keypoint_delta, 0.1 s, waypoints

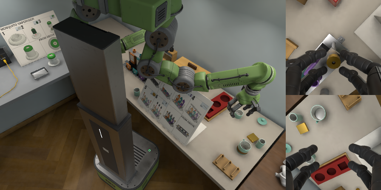R 463 802 599, 0 100 0, -99 0 -10, 56, tips 18 -36 146, 18 36 147, -18 36 147, -18 -36 146. L 68 887 1061, 0 100 0, -16 0 -99, 23, tips 18 19 147, 18 -20 146, -18 -19 146, -18 19 146. Base. Camera 1039, -1 75 66, 100 1 0

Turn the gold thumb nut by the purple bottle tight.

R500500500496500500505500500t500500500i500500500m500500500r500499500 L500500500506499503494499495t500500500i500501500m500500500r500501500 B500500500
